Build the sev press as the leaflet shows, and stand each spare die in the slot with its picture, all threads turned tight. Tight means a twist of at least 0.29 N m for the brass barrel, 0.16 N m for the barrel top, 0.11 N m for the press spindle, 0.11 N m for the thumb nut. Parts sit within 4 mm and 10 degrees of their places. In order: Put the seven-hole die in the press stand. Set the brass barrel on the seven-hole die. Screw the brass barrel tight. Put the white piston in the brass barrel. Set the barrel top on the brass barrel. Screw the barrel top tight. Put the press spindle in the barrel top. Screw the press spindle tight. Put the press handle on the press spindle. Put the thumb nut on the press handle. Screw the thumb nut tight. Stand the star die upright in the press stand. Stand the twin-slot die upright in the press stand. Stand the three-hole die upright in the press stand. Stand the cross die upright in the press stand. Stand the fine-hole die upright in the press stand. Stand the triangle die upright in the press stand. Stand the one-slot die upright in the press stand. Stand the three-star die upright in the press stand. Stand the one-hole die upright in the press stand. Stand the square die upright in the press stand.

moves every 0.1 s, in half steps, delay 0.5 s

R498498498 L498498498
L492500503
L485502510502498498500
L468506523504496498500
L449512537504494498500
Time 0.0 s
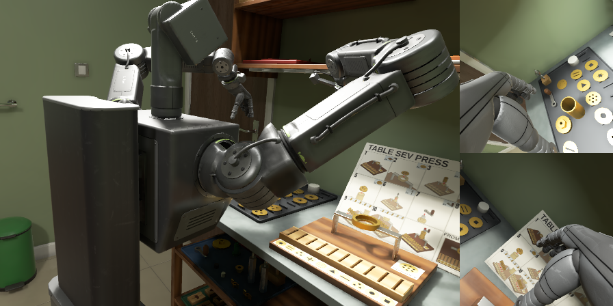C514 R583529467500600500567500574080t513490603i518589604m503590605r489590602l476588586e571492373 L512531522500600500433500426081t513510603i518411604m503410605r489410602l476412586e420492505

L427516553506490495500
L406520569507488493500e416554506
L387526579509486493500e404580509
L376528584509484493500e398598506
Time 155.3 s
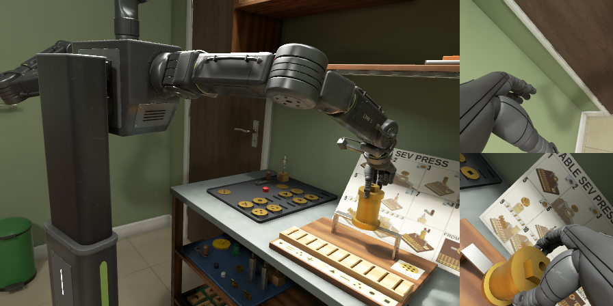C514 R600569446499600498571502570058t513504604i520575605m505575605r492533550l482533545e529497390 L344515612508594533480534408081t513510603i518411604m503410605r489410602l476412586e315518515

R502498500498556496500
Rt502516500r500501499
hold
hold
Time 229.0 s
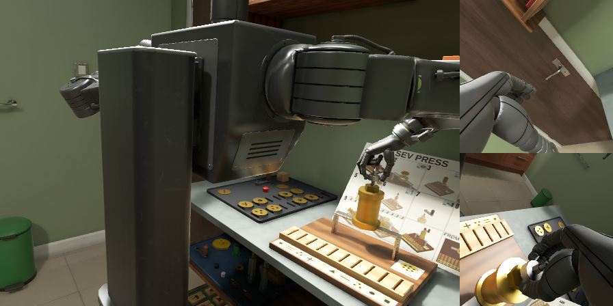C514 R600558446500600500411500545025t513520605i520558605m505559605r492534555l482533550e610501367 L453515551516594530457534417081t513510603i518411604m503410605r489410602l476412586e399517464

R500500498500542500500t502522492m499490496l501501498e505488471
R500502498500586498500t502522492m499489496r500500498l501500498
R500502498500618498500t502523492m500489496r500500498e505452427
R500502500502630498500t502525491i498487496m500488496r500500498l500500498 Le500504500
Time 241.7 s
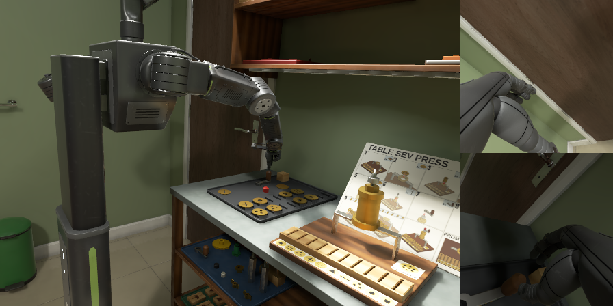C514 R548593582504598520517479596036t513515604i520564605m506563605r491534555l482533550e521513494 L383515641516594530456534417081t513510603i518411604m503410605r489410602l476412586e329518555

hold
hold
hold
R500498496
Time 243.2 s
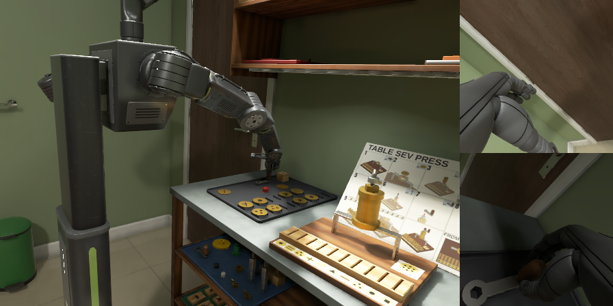C514 R548603581504598520517479596027t513520604i520559605m506559605r491534555l482533550e516524495 L383515641516594530456534417081t513510603i518411604m503410605r489410602l476412586e329518555

Rt500501500i500499500m500499500
Rt500508498i499498499m499496498l500500499
Rt501516495i499495498m499493497r500500497l500500498
Rt501515496
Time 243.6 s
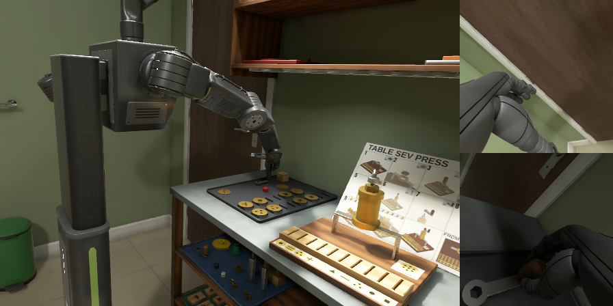C514 R548603581504598520517479596020t513522604i520554605m506555605r491534555l482533550e516524495 L383515641516594530456534417081t513510603i518411604m503410605r489410602l476412586e329518555

Rm500493498l501500498
Ri499494499r500500498l501500498
Ri499494498r500500498
R500496496t501513496m500492497r500500498l500500498
R500492496t501514496r500500498l500500498
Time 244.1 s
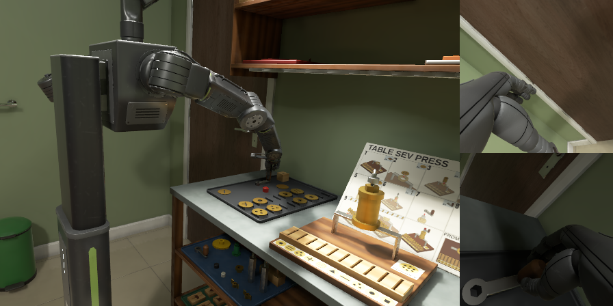C514 R548603581504598520517479596017t513524604i520553605m505554605r491534554l482533549e516524495 L383515641516594530456534417081t513510603i518411604m503410605r489410602l476412586e329518555

R500482496r500500498
R498470496i499494498r500501498l500501498
R498466496t501515495r500501498
R500468496t501516495m500492497
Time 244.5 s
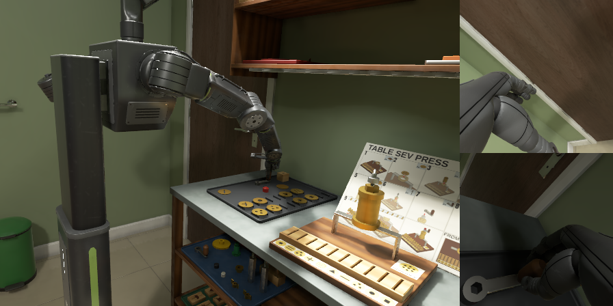C514 R548603581504598520517479596016t513524604i520553605m505554605r492534551l483533547e516524495 L383515641516594530456534417081t513510603i518411604m503410605r489410602l476412586e329518555

R500476496t501517495i499493498r500501499l500501499
Rt501518494i499492498m500491496
hold
Rr500501499
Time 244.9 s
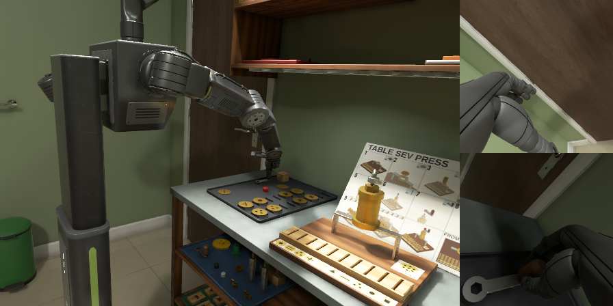C514 R548601581504598520517479596016t513524604i520553605m505554605r492534549l482533544e518522494 L383515641516594530456534417081t513510603i518411604m503410605r489410602l476412586e329518555

hold
hold
R503490486500504500500
R509482471500508500500
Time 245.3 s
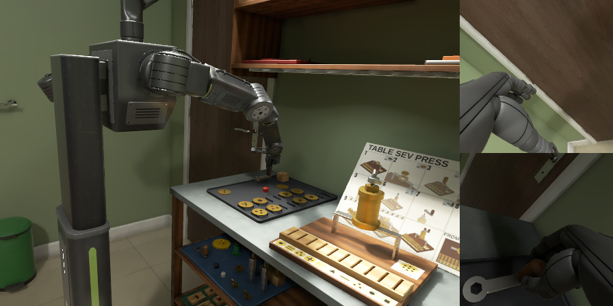C514 R548597581504598521517479596016t513524604i520553605m505554605r492535548l482535543e520517494 L383515641516594530456534417081t513510603i518411604m503410605r489410602l476412586e329518555

R521466448500514500500
R529452425500520500500
R539438400498528502500
R545428383498534502500
R550422371498536502500
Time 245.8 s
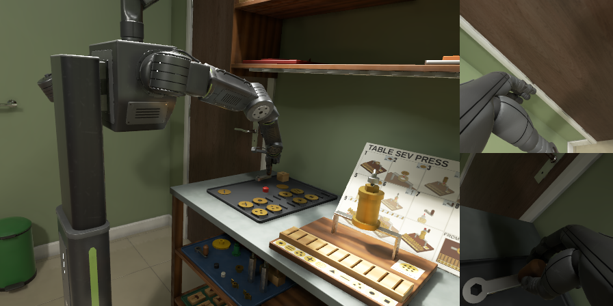C514 R548597581504598520517479596016t513524604i520552605m506553605r492536547l482535543e520516493 L383515641516594530456534417081t513510603i518411604m503410605r489410602l476412586e329518555

R551422366498538502500e543422381
R553426364498538502500e535444368
R555430362498538504500e526462357
R555434360498538504500e517486348
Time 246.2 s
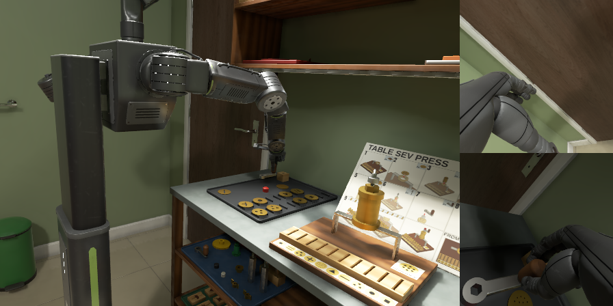C514 R553590571506598520527479594016t513524604i520552605m506553605r492536547l482535543e529506483 L383515641516594530456534417081t513510603i518411604m503410605r489410602l476412586e329518555

R557438358498538502500e505500343
R557440358498538502500e495518348
R559440358498538502500e484516359
R559440358498538502500e475514370
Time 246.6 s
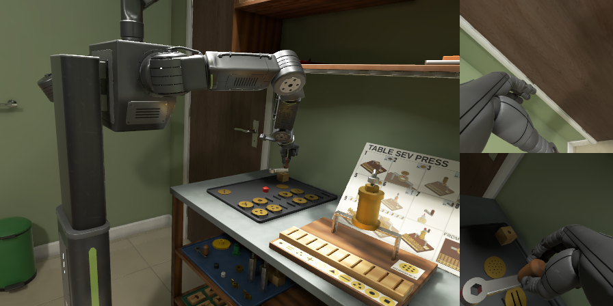C514 R562578550510598518547480586016t513524604i520552605m506553605r492536547l482535543e538493464 L383515641516594530456534417081t513510603i518411604m503410605r489410602l476412586e329518555

R558440356498538502500e466502379
R559440358498538502500e461500389
R557440358500538502500e458498402
R557440360500538502500e455496410
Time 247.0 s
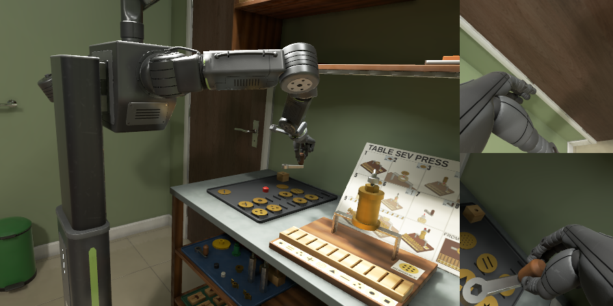C514 R571567527512598515565481574016t513524604i520552605m506553605r492536547l482535543e539492438 L383515641516594530456534417081t513510603i518411604m503410605r489410602l476412586e329518555

R559440358500540502500
R559442358498540502500
R558446356498540502500
R558450356498538502500
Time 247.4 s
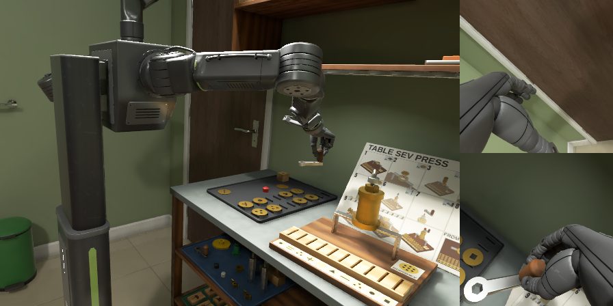C514 R581557504514598512579482558015t513524604i520552605m506553605r492536547l482535543e535493417 L383514641516594530456534417081t513510603i518411604m503410605r489410602l476412586e329518555

R560454354500538500500
R560460354500538500500
R559466358500538500500
R552476372500534502500
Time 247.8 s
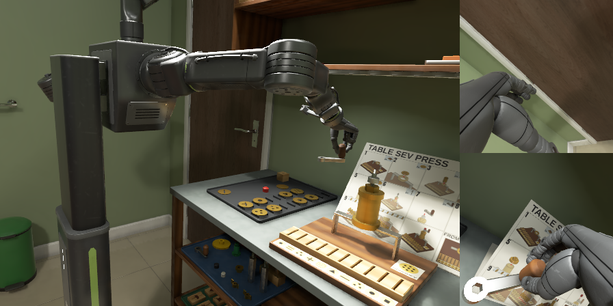C514 R591547481515598509590483539015t513524604i520552605m506553605r492536547l482535543e527494402 L383514641516594530456534417081t513510603i518411604m503410605r489410602l476412586e329518555

R542484393500528502500
R531492425498520500500
R519498452498514500500
R510500475
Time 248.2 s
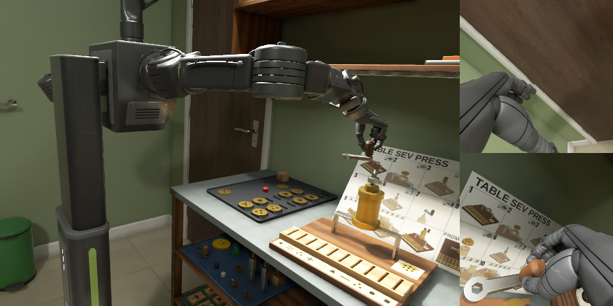C514 R601540457515599506597484519015t513524604i520552605m506553605r492536547l482535543e521496394 L383514641516594530456534417081t513510603i518411604m503410605r489410602l476412586e329518555

hold
hold
hold
hold
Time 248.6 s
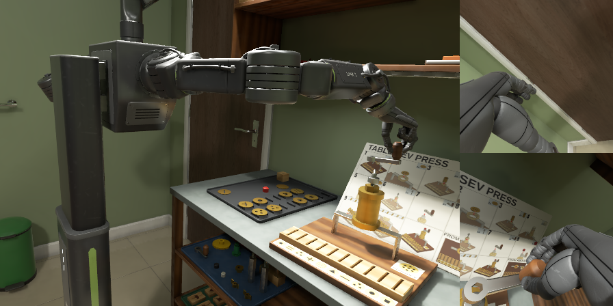C514 R608537439515599504599485503015t513524604i520552605m506553605r492536547l482535543e518498391 L383514641516594530456534417081t513510603i518411604m503410605r489410602l476412586e329518555

hold
hold
R498498502
hold
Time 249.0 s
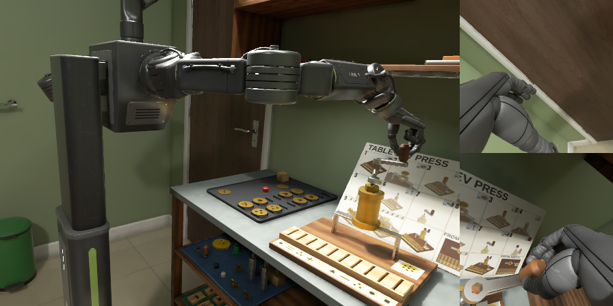C514 R610537436515599503599485499015t513524604i520552605m506553605r492536547l482535543e518498391 L383514641516594530456534417081t513510603i518411604m503410605r489410602l476412586e329518555

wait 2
R498502498502500502500
R498508498504500504500
R498520498507498507500
R498528498509496509500
R498532498509496509500
R498530498507498507500
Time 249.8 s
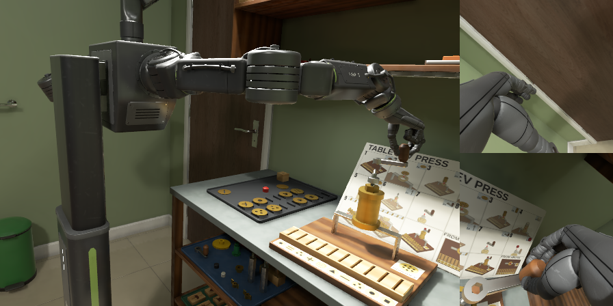C514 R610537436515599503599485499015t513524604i520552605m506553605r492536547l482535543e518498391 L383514641516594530456534417081t513510603i518411604m503410605r489410602l476412586e329518555

R498524498504500504500
R498516498
R498512498
R498508498
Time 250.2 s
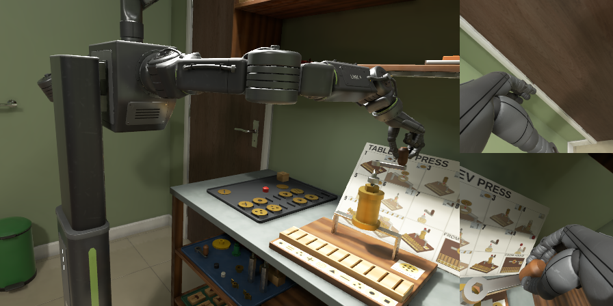C514 R610540436512599506599488500015t513524604i520552605m506553605r492536547l482535543e518498391 L383514641516594530456534417081t513510603i518411604m503410605r489410602l476412586e329518555

R498508500
R498508500t502518494i498492497m499492497
R498506500
R498504498
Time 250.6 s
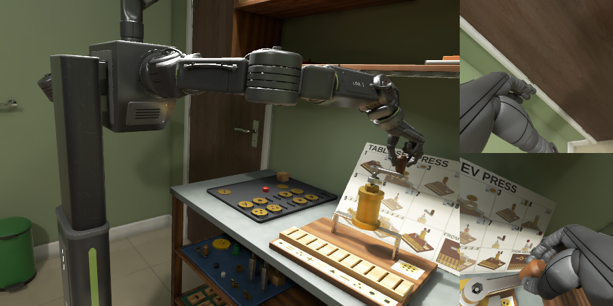C514 R610545436509599509600491500015t513524604i520552605m506553605r492536547l482535543e519498391 L383514641516594530456534417081t513510603i518411604m503410605r489410602l476412586e329518555

R498502500
hold
hold
hold
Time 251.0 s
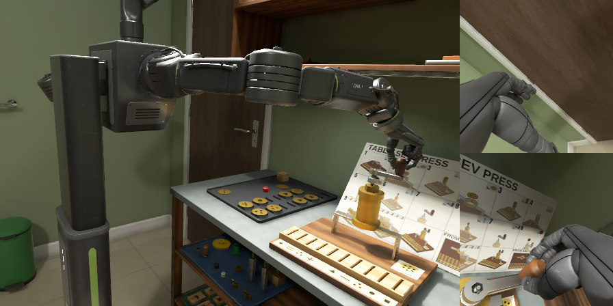C514 R610546436509599509600491500015t513525604i520552605m505553605r492536547l482535543e519499391 L383514641516594530456534417081t513510603i518411604m503410605r489410602l476412586e329518555

hold
R498498502
hold
hold
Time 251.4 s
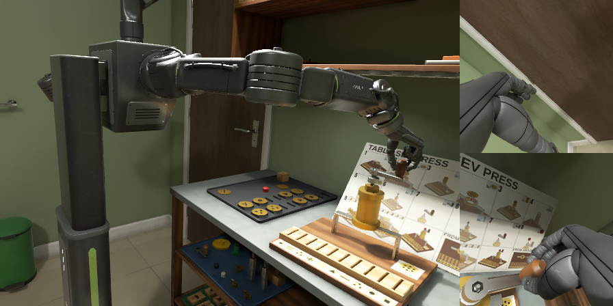C514 R610547436509599509600491500015t512525604i519552605m505554605r492536547l482535543e519499391 L383514641516594530456534417081t513510603i518411604m503410605r489410602l476412586e329518555

hold
R496498500
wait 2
R496498498
hold
R498500498
hold
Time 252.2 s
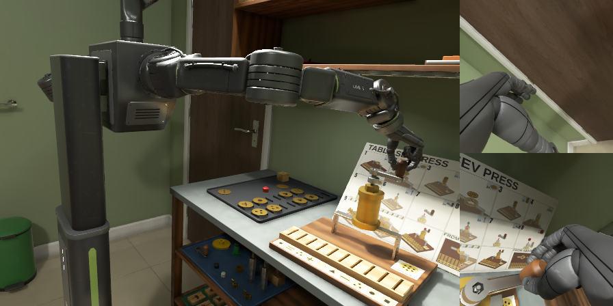C514 R610547436509599509600491500015t512525604i519552605m505554605r492536547l482535543e519499392 L383514641516594530456534417081t513510603i518411604m503410605r489410602l476412586e329518555

R500500500
hold
hold
R498498502
hold
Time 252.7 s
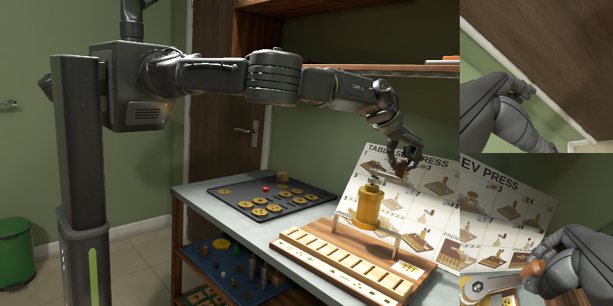C514 R609547436509599509600491500015t513525604i519552605m505554605r492536547l482535543e519499391 L383514641516594530456534417081t513510603i518411604m503410605r489410602l476412586e329518555

hold
hold
R496500500
hold
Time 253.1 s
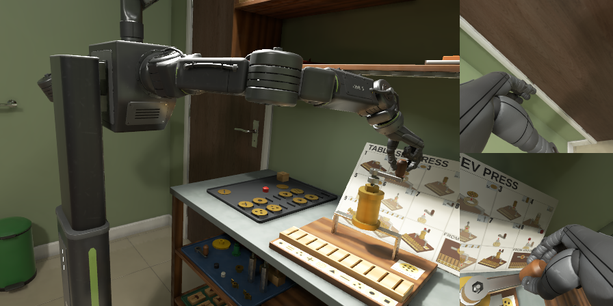C514 R610547436509599509600491500015t512525604i519552605m505554605r492536547l482535543e519499391 L383514641516594530456534417081t513510603i518411604m503410605r489410602l476412586e329518555

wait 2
R498496500
R498492500
R498484500
R498476500
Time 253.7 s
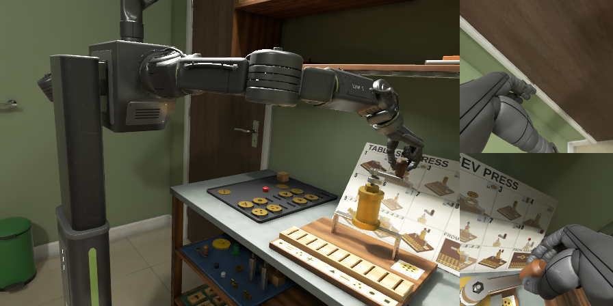C514 R610547436509599509600491500015t512525604i519552605m505554605r492536547l482535543e519499391 L383514641516594530456534417081t513510603i518411604m503410605r489410602l476412586e329518555

R498468498
R498464498
R498462498
R498466498
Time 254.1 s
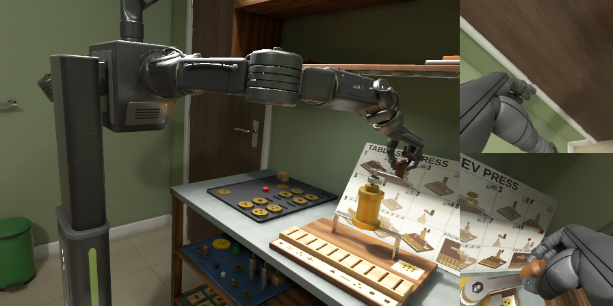C514 R610546436509599509600491500015t513525604i519552605m505554605r492536547l482535543e519499391 L383514641516594530456534417081t513510603i518411604m503410605r489410602l476412586e329518555

R498474500
R498480500
hold
hold
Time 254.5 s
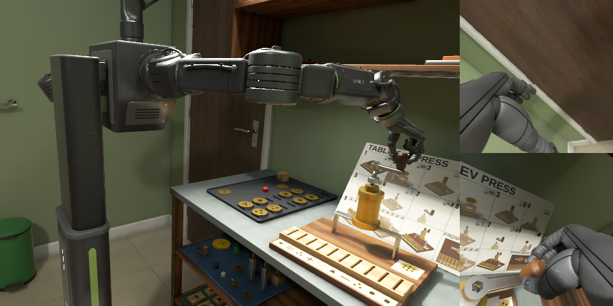C514 R610542436509599509600491500015t513525604i519552605m505554605r492536547l482535543e519498391 L383514641516594530456534417081t513510603i518411604m503410605r489410602l476412586e329518555

hold
hold
R498504498t501517495
R498510498
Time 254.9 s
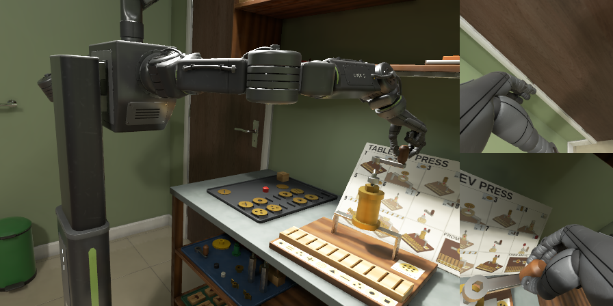C514 R609538436509599509600491500015t513525604i519552605m505554605r492536547l482535543e518498391 L383514641516594530456534417081t513510603i518411604m503410605r489410602l476412586e329518555

R498520498498498500500
R498528498
R498532500
R498530500498500498500
R498522500
R498514498
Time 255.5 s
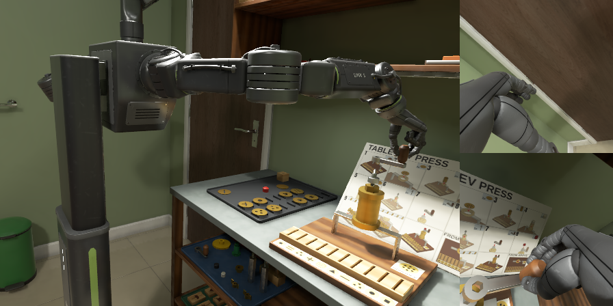C514 R610538436509599509600491500015t513525604i519552605m505554605r492536547l482535543e518498391 L383514641516594530456534417081t513510603i518411604m503410605r489410602l476412586e329518555

R498510498
R498508498
R498508500
R498506500
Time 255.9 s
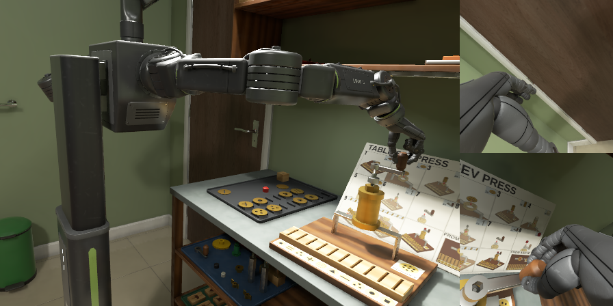C514 R610543436509599508600491501015t513525604i519552605m505554605r492536547l482535543e519498391 L383514641516594530456534417081t513510603i518411604m503410605r489410602l476412586e329518555

R498506500
hold
R498502498
hold
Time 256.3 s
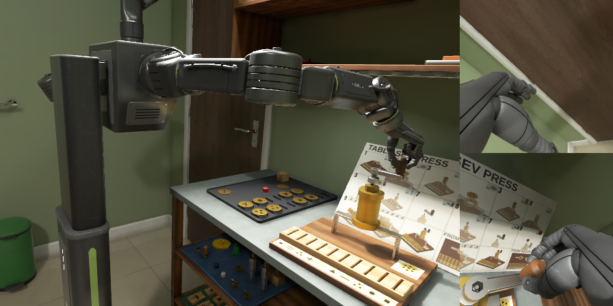C514 R610546436509599507600491501015t513525604i519552605m505554605r492536547l482535543e519499391 L383514641516594530456534417081t513510603i518411604m503410605r489410602l476412586e329518555

hold
hold
R498502498
R498504498
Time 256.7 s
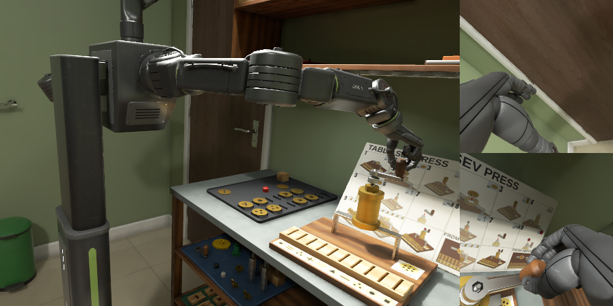C514 R610547436509599507600491501015t513525604i519552605m505554605r492536547l482535543e519499391 L383514641516594530456534417081t513510603i518411604m503410605r489410602l476412586e329518555

R498506498500502500500
R498506498
hold
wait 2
Rt500517494
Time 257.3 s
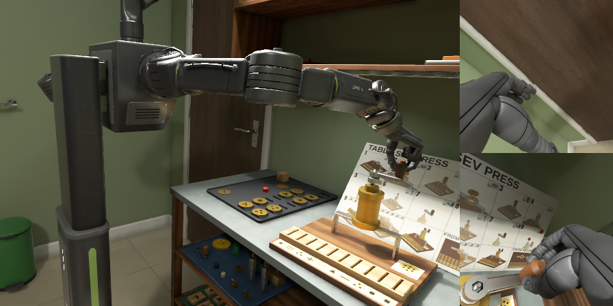C514 R609548436509599507600491501015t513525604i519552605m505554605r492536547l482535543e519499391 L383514641516594530456534417081t513510603i518411604m503410605r489410602l476412586e329518555

hold
hold
Rt500509498i499496499m500496499
Rt501500500i500499500m500499500
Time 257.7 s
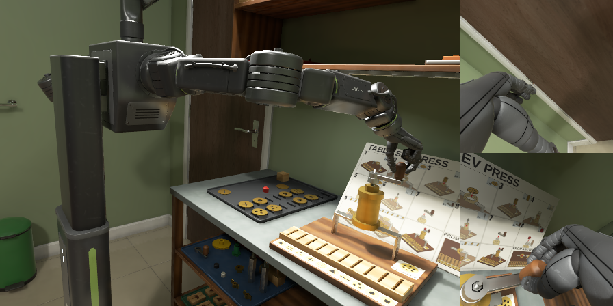C514 R609549436509599507600491500015t512525604i519552605m505554605r492536547l482535543e519499391 L383514641516594530456534417081t513510603i518411604m503410605r489410602l476412586e329518555

Rt500499500i500501500m500501500
Rt500499500i500502500m500502500
R498492500t500499500i500502500m500502500
R498482500t500498500i500503500m500503500
R498468500t500492500i500508500m500509500r500500502l500500502
R498460498t500492500i500509500r500499503l500499503
R498460498r500498506l500498505
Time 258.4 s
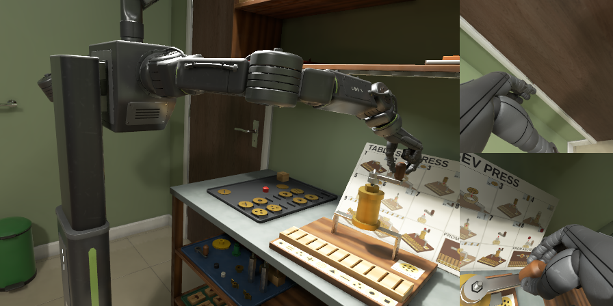C514 R609548436509599507600491500018t513523605i520553605m505555605r492536547l482535543e519499391 L383514641516594530456534417081t513510603i518411604m503410605r489410602l476412586e329518555

R498468498m501501500
Rr500500503l500500502
Ri500501500r500500502l501500501
Rl501500501
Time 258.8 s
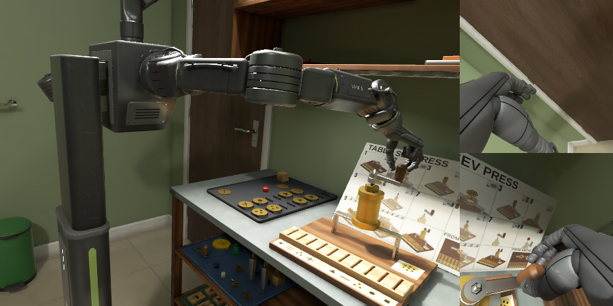C514 R609546436509599507600491500026t512520605i520557605m505560606r492536547l482535543e519499391 L383514641516594530456534417081t513510603i518411604m503410605r489410602l476412586e329518555

Rr500500502
Rl500500502
hold
R498492500t500501500i500499500m500499500l500500501
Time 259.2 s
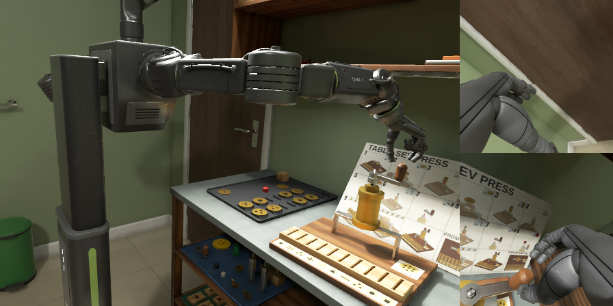C514 R609541436509599507600491500037t512514605i520564605m505565606r492534553l482533548e518498391 L383514641516594530456534417081t513510603i518411604m503410605r489410602l476412586e329518555

R498484500
R495474507500498500500
R488470519500496500500
R476474541498490502500
R460486568498484502500
R445508594498478502500
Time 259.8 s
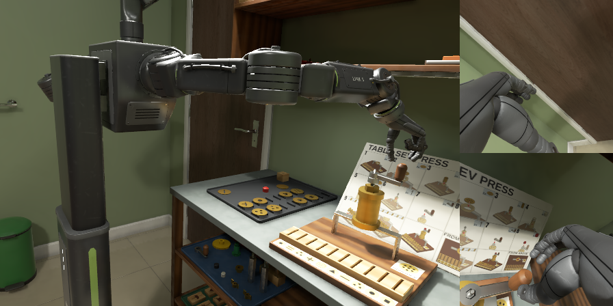C514 R609540436509599507600491500038t512514605i520565605m506564606r492534555l482533550e518498391 L383514641516594530456534417081t513510603i518411604m503410605r489410602l476412586e329518555

R435530615498474502500
R428546628498470502500
R424556632498470502500e525490534
R424564632498468502500
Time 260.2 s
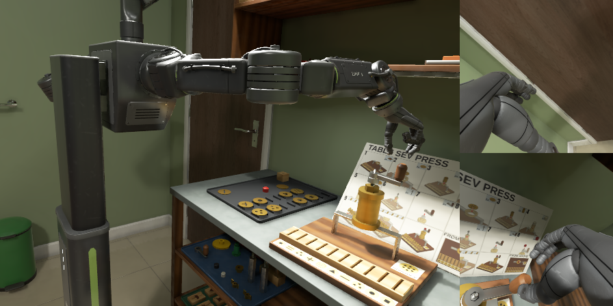C514 R608536438509599507600491502036t512515605i520564605m506564606r492534555l482533550e519498391 L383514641516594530456534417081t513510603i518411604m503410605r489410602l476412586e329518555

R424568630498468504500
R424572628498468504500
R424574628498468504500
R426574628498468502500e546498580
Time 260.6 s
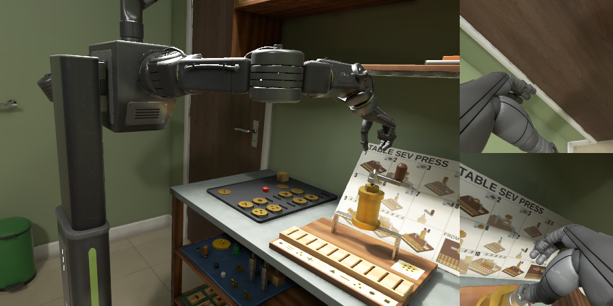C514 R598540456507600507598492516036t512515605i520564605m506564606r492534555l482533550e521497393 L383514641516594530456534417081t513510603i518411604m503410605r489410602l476412586e329518555

R426574628498468502500
R426574628498470502500
R426574628498470502500
R426574626498468500500e535524613
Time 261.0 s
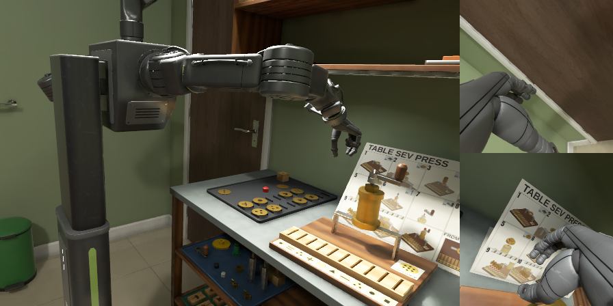C514 R586551478504600506594494534036t512515605i520564605m506564606r492534555l482533550e527496401 L383514641516594530456534417081t513510603i518411604m503410605r489410602l476412586e329517555

R426574626498468500500e528528620 Le500498500
R426576626498468500500
R428580624498468500500
R429582621498468500500
